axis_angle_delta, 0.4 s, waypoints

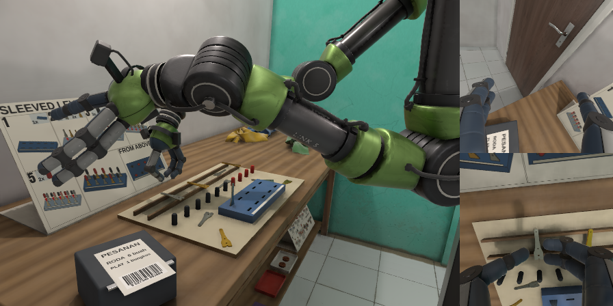R 619 118 67, 0 0 -100, 0 -100 0, 19, tips 0 -19 129, 12 18 131, -12 17 130. L 509 474 260, 65 57 -50, 75 -58 32, 126, tips 0 75 145, 12 -74 147, -12 -74 147. Base. Camera 109 739 364, 44 -86 -27, -88 -47 4

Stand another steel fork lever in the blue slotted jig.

right position: 0.0 -0.1 -4.5; rotation: -0.23 0.25 0.94 0.5; gripper: 1.9; thumb: 0.0 0.0 0.0; index: 0.0 0.0 0.0; middle: 0.0 0.0 0.0
left position: 0.0 0.0 0.0; rotation: 0.54 0.84 -0.06 0.1; index: 0.0 0.0 0.0
base: 0.0 0.0 0.0
